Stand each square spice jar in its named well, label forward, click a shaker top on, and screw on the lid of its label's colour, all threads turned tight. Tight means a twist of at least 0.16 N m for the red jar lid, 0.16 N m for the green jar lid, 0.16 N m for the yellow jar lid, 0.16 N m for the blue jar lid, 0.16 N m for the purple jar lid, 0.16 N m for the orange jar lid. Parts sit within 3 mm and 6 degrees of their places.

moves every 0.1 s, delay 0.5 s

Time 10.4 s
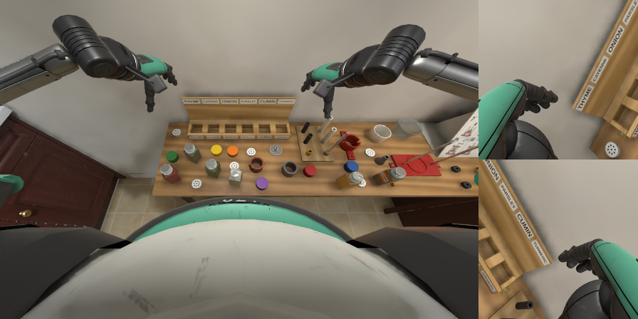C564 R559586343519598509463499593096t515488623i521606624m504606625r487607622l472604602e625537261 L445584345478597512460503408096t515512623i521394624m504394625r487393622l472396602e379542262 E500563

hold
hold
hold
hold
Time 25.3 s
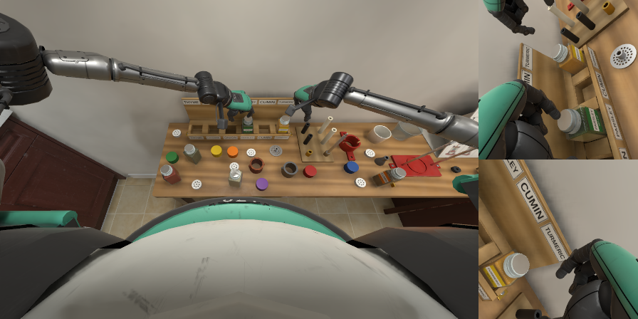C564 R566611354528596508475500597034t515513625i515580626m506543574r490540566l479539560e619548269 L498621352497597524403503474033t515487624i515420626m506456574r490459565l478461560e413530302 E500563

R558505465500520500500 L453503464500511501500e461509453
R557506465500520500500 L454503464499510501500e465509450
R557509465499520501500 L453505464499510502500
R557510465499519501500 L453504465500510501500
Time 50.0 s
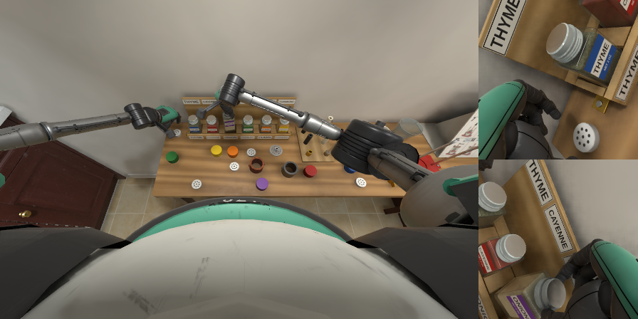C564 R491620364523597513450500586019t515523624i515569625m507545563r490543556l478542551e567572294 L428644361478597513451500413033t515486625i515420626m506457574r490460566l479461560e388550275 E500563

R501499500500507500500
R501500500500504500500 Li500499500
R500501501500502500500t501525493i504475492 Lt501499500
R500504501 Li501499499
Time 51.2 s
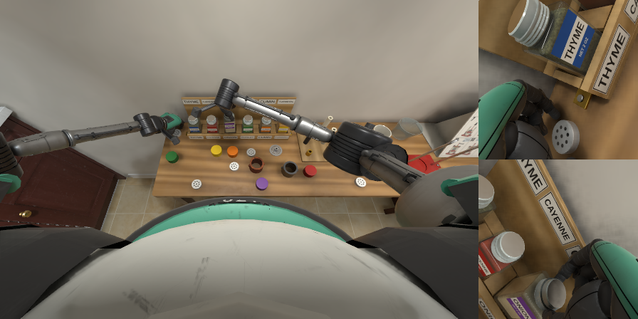C563 R491626364524597508465501594019t513523624i516569625m507545563r490543556l478542550e562574294 L428655361478597513451500413034t514487624i515420625m506457574r490460566l479461560e392556277 E500563

Rt503519495i503481494 Lt501496500i500502500
Rt501507499i501493499 Lt501491500i500508500
Rt500499500i500501500 Lt501488500i500512500
Rt499499500 Lt501488500i500512500
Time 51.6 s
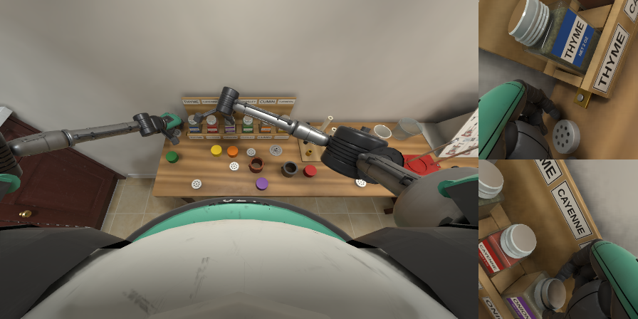C563 R492630365524597508465501594019t513523624i516569625m507545563r490543556l478542550e561575293 L427655362478597514450501413033t515487624i515420625m506457574r490460566l479461560e392556277 E500563

Rt500498500i500502500 Lt501489500i500513500
Rt500498500i500502500 Lt501493500i501510500
Rt501494500i500505500m500500502r500499501l500499501 Lt502497499i502506498l500500499
Rt501493500i499508500m500499506r500500503l501497503 Lt502492498i502511497m500500497r500500497l501499498
Rt502495500m500498507r500499504l500499504 Lt502488497i502515496l501500497
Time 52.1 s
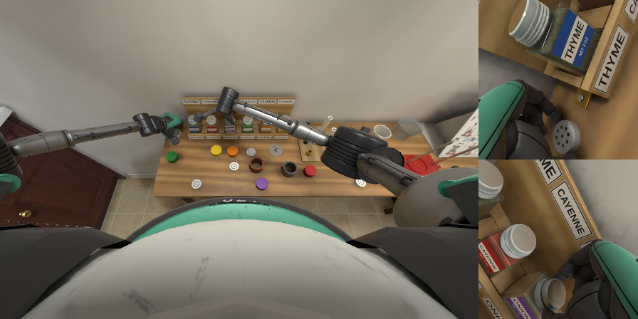C563 R491630365524597508465501594022t513521624i516571625m507545563r490543556l478542550e561575293 L428654362478597514450501413023t514479624i515426626m506457574r490460566l479461560e392556277 E500563

Rm500499507r500499503l501498504 Li502514497m500500497r500500497l501499497
Ri500501500m500500505r500497504l501499505 Lt502487498i502514497m500500497r500500497
Rm500501504r500498504l501499504 Lm500500497r500500497l500500498
R500498500 L499503499m500500497r500500497l500500498
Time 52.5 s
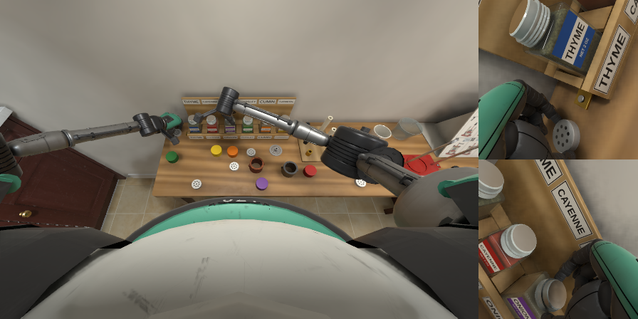C563 R491630365524597508465501594028t513517624i516574625m507545564r490543557l478541551e561575293 L428654362478597514450501413022t514479625i515428626m506457574r490460566l479461559e392556277 E500563

R500488499r500500502l500500502 L499493499m500500497r500500497l500500498
R500477497500499500500r500500502 L500480499
R501475485500495500500r500500502 L501462500500502500500t501489498i501512498m500500497r500499497l500499498
R503482470500490500500e525499496 L505451498500504500500t501493499i501507499l500499498e485469496
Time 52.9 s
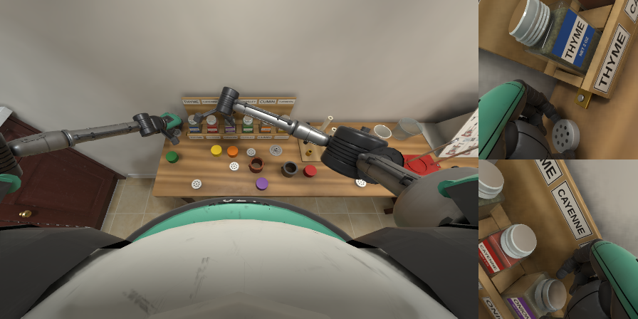C563 R491630365524597508465501594033t515514624i515580625m507543572r490540562l479539557e561575293 L428654362478597514450501413021t514478624i515429625m506457570r490460562l479460556e392556277 E500563

R505495453500483500500e535503489 L509446498500506500500t501494499m500499498r500499499
R506507443500478500500e540505483 L515447499499506500500t501492498i501508498r499498500
R506518439500474500500 L523454499499506500500t501491498i501510498r499498500l500499500
R506525440500472500500 L531462499499506500500t501489498i501511498r499499499l500499499
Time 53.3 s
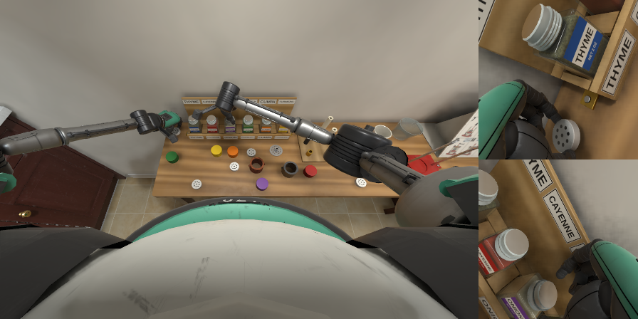C564 R492624363523597508464501593033t515513624i515580625m507544574r490540565l479539559e563574293 L428650361478597513450500413021t515478624i515429625m506457566r490460559l479460554e390554276 E500563

R505532444499473500500 L538476499500506500500t501490498i501509498m500499499r500499499
R504537451499476500500 L542490500500505500500t500494499i500506499
R503537465500482500500 L538502500500504500500m500500501r500500501l501501501
R502532479500488500500 L528507500i501506499
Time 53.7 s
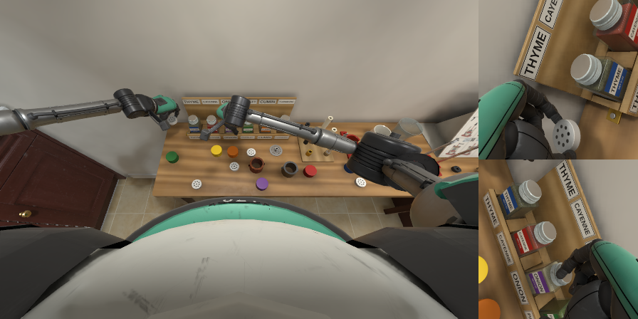C564 R494624342520597516439500579033t515513624i515580625m507544574r490540566l479539559e580576287 L433627361479597515443500418022t515479624i515429625m506456564r490458557l478459552e384540274 E500563

R501519490500494500500 L515506500m500501502r500501502l501501502
R500507497 L505503500
hold
hold
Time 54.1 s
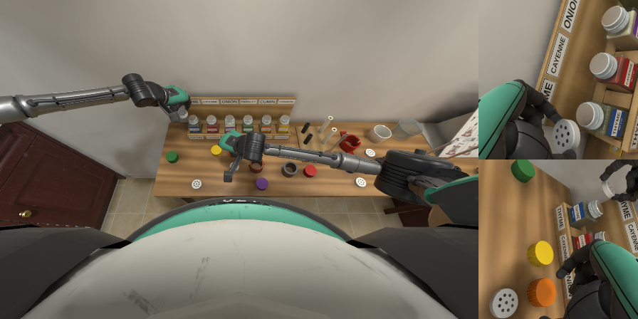C564 R495638323514596522416500554033t515513624i515580625m507544574r490540566l479539559e590578278 L449621361480597517437500423022t515479624i514429625m506455563r490457557l478458551e388541279 E500563

R500512499 L500504501
R500525499e495505498 L501508503499501501500
R500530499 L501510502
R500525501 L500508501500500501500
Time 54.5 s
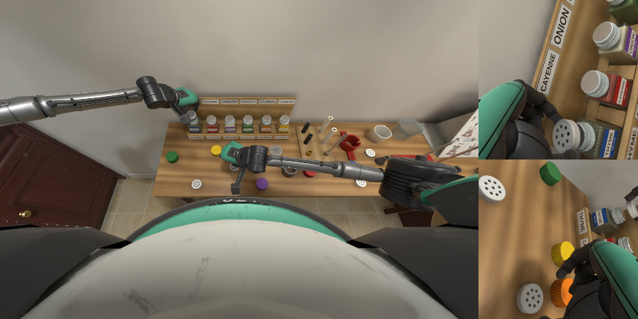C564 R495643320513596523413500550033t515513624i515580625m507544574r490540566l479539559e591578277 L453623361480597517436500423022t515479624i515429625m506456565r490458559l479459553e390542281 E500563

R500516500 L500507500
R500506499 L500505500
R501505499499500500500t501502500 L500505500
R501505499 L499505501
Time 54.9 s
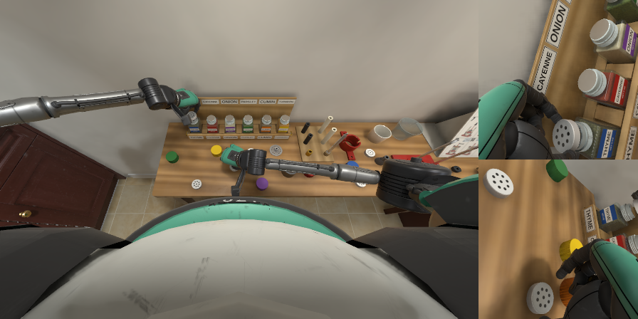C564 R495651320513596523413500550033t515513624i515580625m507544574r490540566l479539559e589580276 L453625362479596516436499423022t515479624i515429625m506456565r490458559l479459553e391543282 E500563

Ri501502501
Rt502502501
Rt503502501i502502501 L500500500
Ri502503500
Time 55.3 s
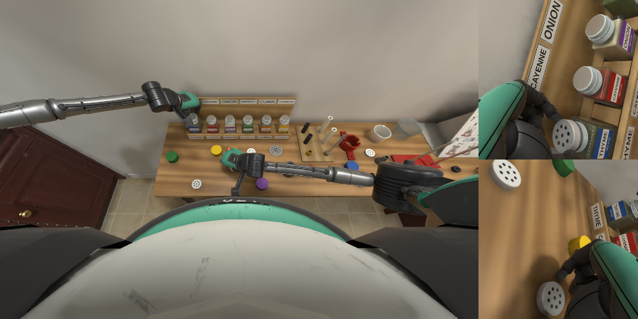C563 R495654321513596523413500550034t514513624i514579625m507544574r490540566l479539559e588581276 L453628362479596516436499423022t515479624i515429625m506456565r490458559l479459553e391545283 E500563

Rt503502500
hold
Rt504503500 L500501501
hold
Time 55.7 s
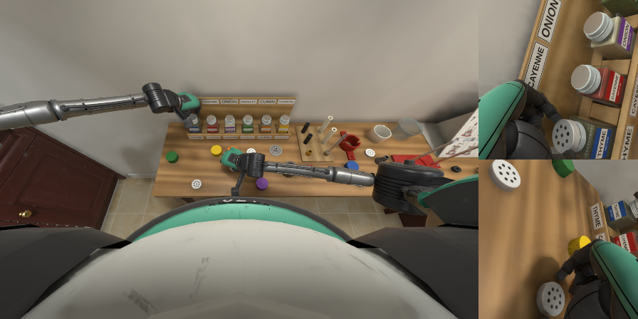C563 R495653321512597523413499550033t514513625i514579626m507544574r490540566l479539559e588581276 L453628362479596516436499423022t515479624i515429625m506456565r490458559l479459553e392545283 E500563

hold
L499501501
Rt504503500
Rt505503500
Rt502507500i500495500 Lt500497500i500503500
Rt501512500i500489500 Lt500501500i500501500
Ri500488500 Li500499500
Rt502512500i501488500 Lt500502500i500498500
Rt502512500i501487500 Lt500502500i500498500
Rt502506500i501493500 Lt500503500i500497500
Rt503505498i502493498m500500499 Lt500505500i500494500m500501503r500500502l500500502
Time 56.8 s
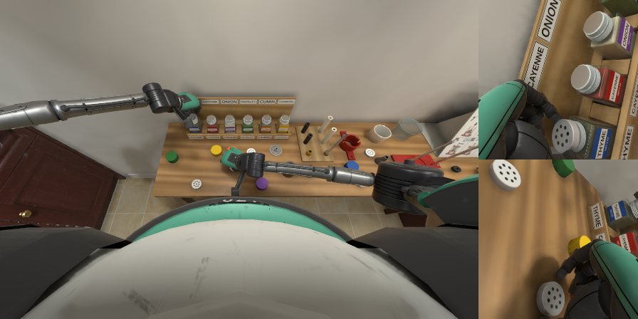C563 R495654321513597523413500550031t513515624i514578625m507544574r490540566l479539559e588581276 L453628362479596516436499423023t514480624i515428626m506456565r490458559l479459553e392545283 E500563

Rt503510497i502489497m500500497r500500497l501501498 Lm500500506r500500503l500501504
Rt503513497i502485496 Lt501503500m500500506r500500504
Ri502485497m500500497r500500497l501500497 Lm500500505r500500502l500501504
Rm500500497r500500497l500500497 Lm500500504r500500502
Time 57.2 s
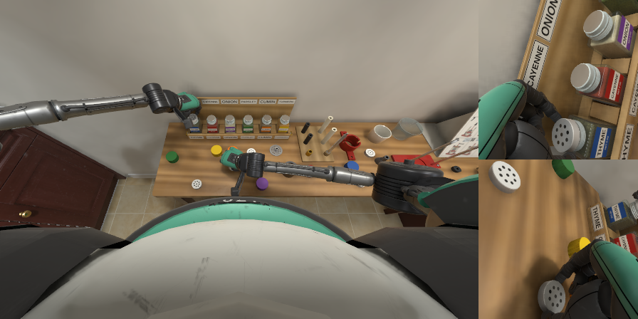C563 R494653320512597523413499549022t512521625i514572627m507544574r490540566l479539559e588581276 L453629362479596516436499423026t514482624i515426626m506456565r490458559l479459553e392545283 E500563

Rm500500497r500500497 Lr500500502
R503499500 L501496499l501500501
R504489500m500500497r500500497l500501498 L501488498
R504474504 L501486489500501500500r500501501
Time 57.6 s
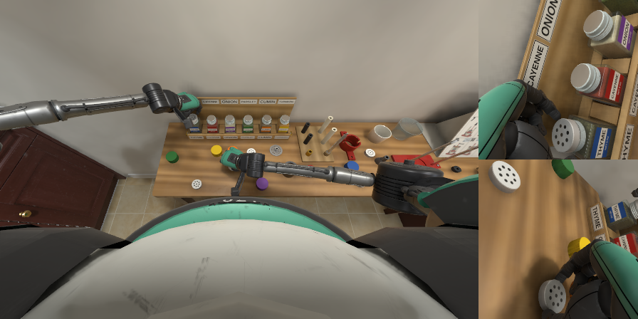C564 R494654320512597523413499550021t513522624i514572625m507544571r490540563l479539558e588581276 L453629362479596516436499423032t515486624i515421626m506456571r490458562l478461557e392545283 E500563

R503459509t500509498i501490498m500500497r500501497l500501498 L501492474500503500500e488493487
R506454518t500508499i502492499m500500497l500501498 L502501457500507500500r500501501e483494479
R509456526t499506499i501493499m500501498r500502499 L502506446500511500500r500501501
R512463534t500508499i501492499 L503510440499514500500
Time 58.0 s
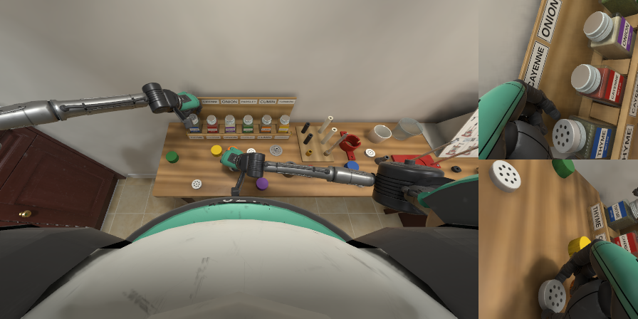C564 R495652320513597522413500550021t514522624i515571625m507544568r490540560l479540554e589580276 L453627361479596516436499423033t515486624i515421626m506456574r490458564l479461559e391544282 E500563

R513469541t500506499i500493499m500500501r499501500 L503513438499516500500
R515476545i501493499r499501501l500500501 L504514438499517500500
R516482547 L505516439499518500500
R517487548t501507499m500500501r500500501e498482515 L506518440500517499500
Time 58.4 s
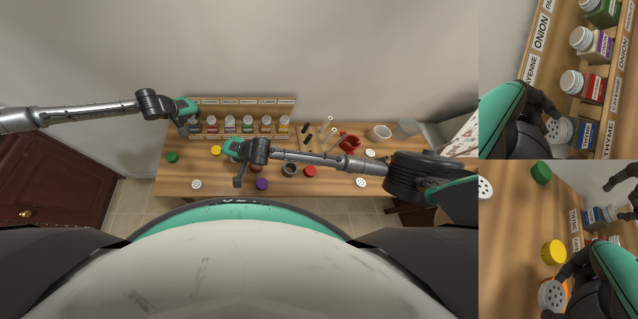C564 R497637325513597523413500550021t514521624i515571626m507544564r490541557l478541552e592576279 L454625349480596518431499427033t515486624i515421626m506456574r490459565l479461559e387542277 E500563

R516491549t501509499i501491498e496483515 L506521441500516499500
R515494544t501510498i501490498m500500499r500500499l501500499 L506522449499513500500
R512497534t501511498i501489497r500501498 L506521460499509500500
R507498522t501513497i502488497m500501498 L505515475499505500500
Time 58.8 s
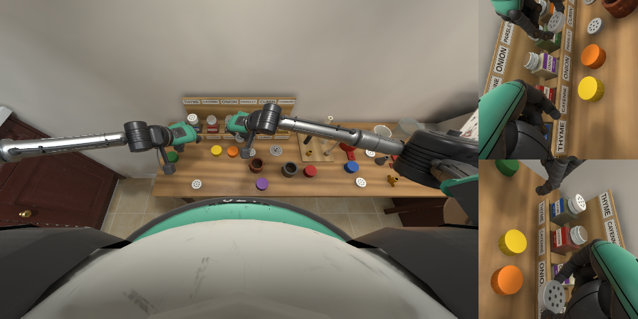C564 R503625344513597522413500550022t514521624i515571626m507544565r490542558l478541552e595566286 L456631321485596522415499447033t515486624i515421626m506456574r490460566l479461559e378542261 E500563

R503500510t501514497i502487497 L502507488
R501500502t501510498i501491498l500501499
Rt500506499i500494499 L500500500
Rm500499501r500500501l500500501
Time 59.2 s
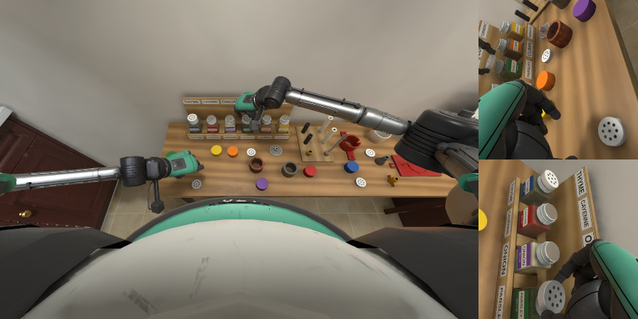C564 R509622362513597522413500550021t514521624i515571625m507544564r490542557l478541552e592560292 L458639301490596525407500464033t515486624i515421626m506456574r490460566l479461559e376543254 E500563

Rm500499502
R500501500r500499502
R500506500
R500512499
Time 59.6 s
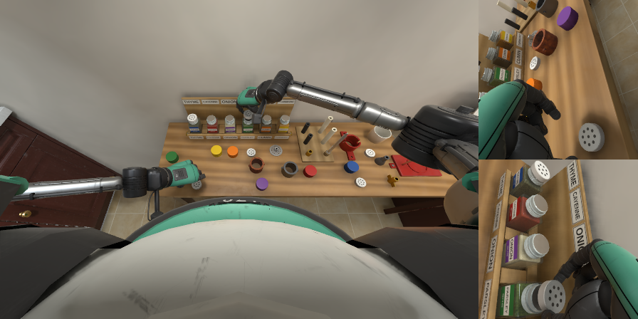C564 R510622364512597522413500550022t514521624i515571625m507545563r490543556l478542551e591560292 L459640297491597524406500465033t515486624i515421626m506456574r490460566l479461559e376544254 E500563

R500512499
R500508499
R500505500
R500505500
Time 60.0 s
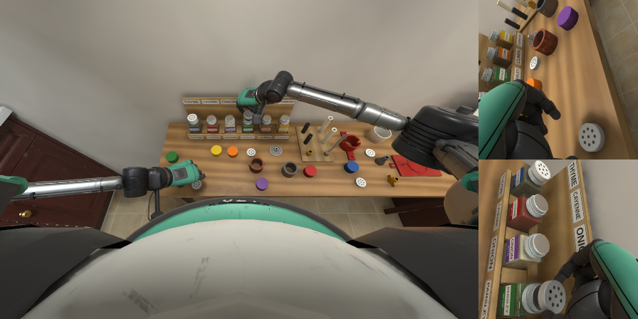C564 R510623364513597522413500550022t513521624i515571625m507544565r490542558l478541552e591560292 L459641298491597524406500465033t515486624i515421626m506456574r490460566l479461559e377544254 E500563

hold
R500502500500500499500t501508499i501492499
Rt501506499i501494499l501499501
Rt501508499i501493499
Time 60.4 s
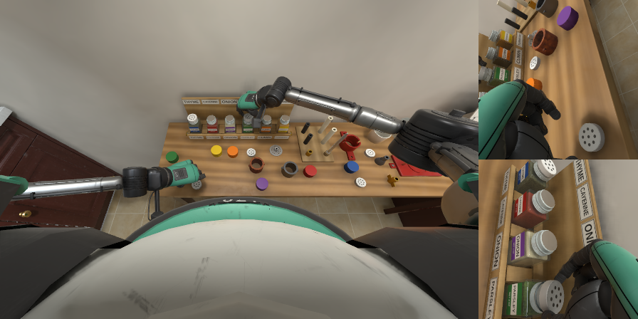C564 R510626364513597522413500550022t513521624i515571625m507544565r490542558l478541552e591562292 L459641298491597524406500465033t515486624i515421626m506456574r490460566l479461559e377544254 E500563

Rt501507499i501494499l501500500
Rt500502500i500498500l500501499
Rt500499500i500501500
Rt500499500i500501500
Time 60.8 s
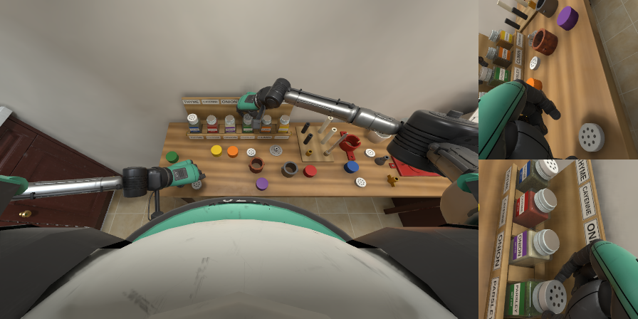C564 R510627364513597522413500550022t513521624i515571625m507544565r490542558l478541553e590562292 L459641298491597524406500465033t515486624i515421626m506456574r490460566l479461559e377544254 E500563

Rt500498500i500502500
Rt500498500i500503500
R500500500t500495500i500507500m500500501r500500501l500499501
Rt501495500i500507500m500499505r500500502l500498504
Rm500500506l500499503
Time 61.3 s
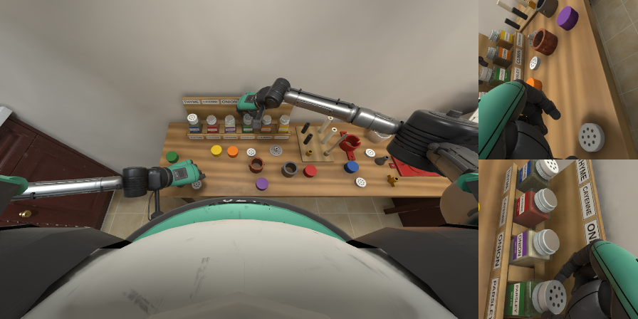C564 R510627364513597522413500550024t513519624i515572625m507544565r490542559l478542552e590562292 L459641298491597524406500465033t515486624i515421626m506456574r490460566l479461559e377544254 E500563

Rt501498500m500500506r500500502l500500503
R500498500t501500500m499500504r500500502l500500503 L500501500
R502490498t501500500l500500502 L500507500
R506481495m500500502r500500502l500500502 L500512500
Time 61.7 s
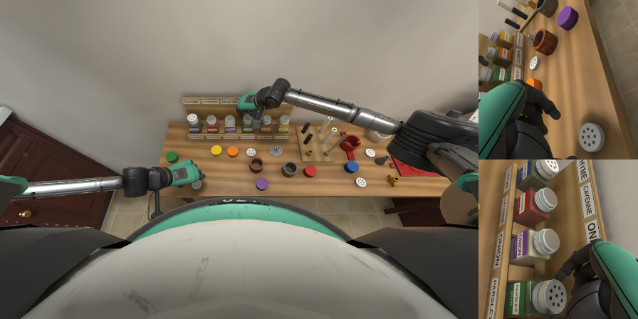C564 R510627364513597522413501550029t513516624i515577626m507544566r490542559l478541553e590562292 L459641298491597524406500465033t515486624i515421626m506456574r490460566l479461559e377544254 E500563

R520482484500504500500m500500501r500500502l501500501 L500510500
R534489471500509500500r500500502
R546496460500515500500 L501500500
R551498456500520500500r500499501l500499501
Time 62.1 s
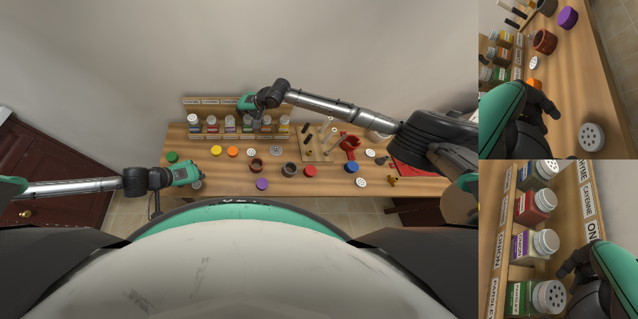C564 R510627364513597522413501550033t514514624i515580626m506544573r490542562l478540557e590562292 L459641298491597524406500465033t515486624i515421626m506456574r490460566l479461559e377544254 E500563

R554502456499524500500r500499501
R555504458499527500500
R556505460499529500500r500499501e530483459
R557506461499531499500e526479462
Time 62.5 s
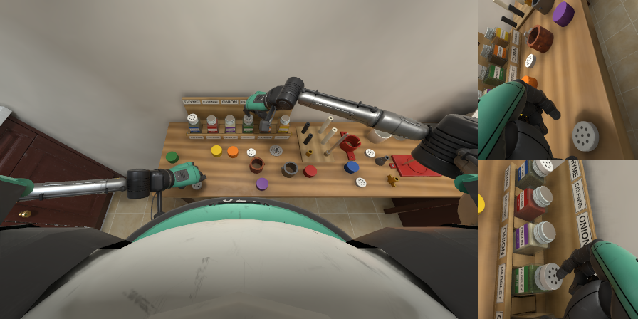C564 R522621354516596521419500559033t515514624i515580626m506544574r490542564l479540559e604560283 L459644298491597524406500465033t515486624i515421626m506456574r490460566l479461559e377546255 E500563

R559507463499532499500
R560509464499533499500
R561510467500534499500
R562511469500534499500
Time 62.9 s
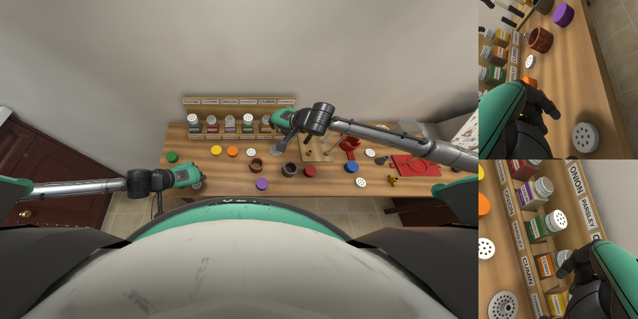C564 R545622336521597514445500584033t515514624i515580626m506544574r490541565l478539559e618555265 L459644298491597524406500465033t515486624i515421626m506456574r490460566l479461559e377546255 E500563

R564512473499533499500
R565513475499532500500
R566515477499531500500
R566516479499529499500
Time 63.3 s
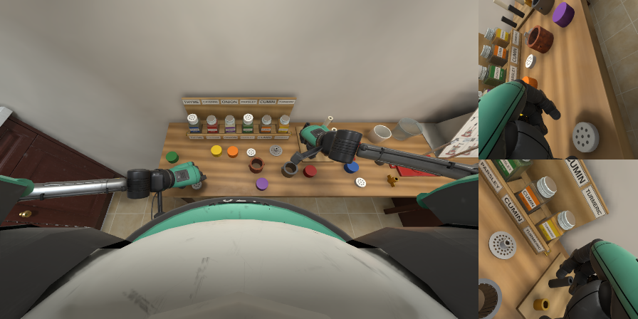C564 R569625322525597504488500599033t515514624i515580626m506544574r490540566l478539559e626546251 L459644298491597524406500465033t515486624i515421626m506456574r490460566l479461559e377546255 E500563

R565519483499525499500
R562522486500522499500
R550525489500517499500
R535524493500512499500
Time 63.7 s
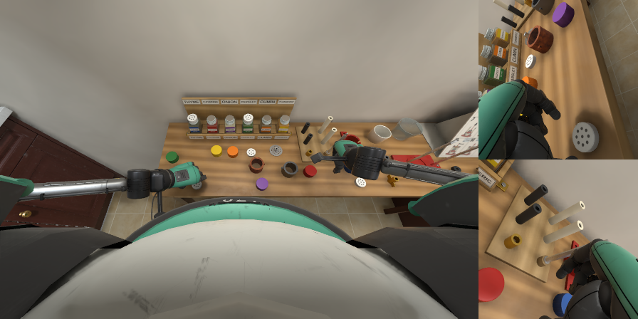C564 R595630311524597492532500595033t515514624i515580626m506544574r490540566l478539559e629535244 L459644298491597524406500465033t515486624i515421626m506456574r490460566l479461559e377546255 E500563

R518516496
R506506499500502500500
hold
hold
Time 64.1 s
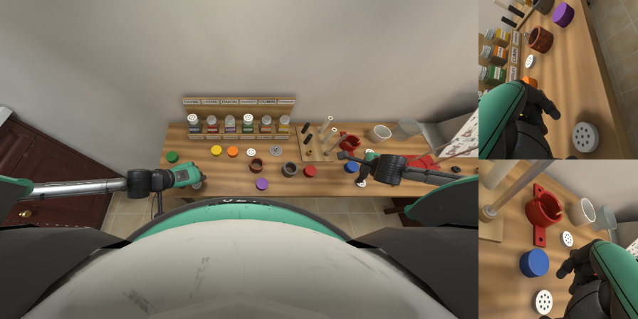C564 R619639305520597485560500580033t515514624i515580626m506544574r490540566l478539559e629532242 L459644298491597524406500465033t515486624i515421626m506456574r490460566l479461559e377546255 E500563

hold
L500500500
R501504500 L500506500
R503512500 L500518500
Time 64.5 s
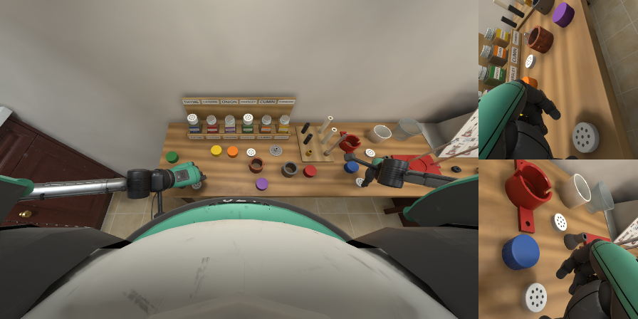C564 R624643304520597484564500577033t515514624i515580626m506544574r490540566l478539559e629534242 L459644298491597524406500465033t515486624i515421626m506456574r490460566l479461559e377546255 E500563

R504518500 L500526499
R503520500 L499527500
R502519500 L500520500e505511505
R501518500 Le503505503
R501514500 Li501497500
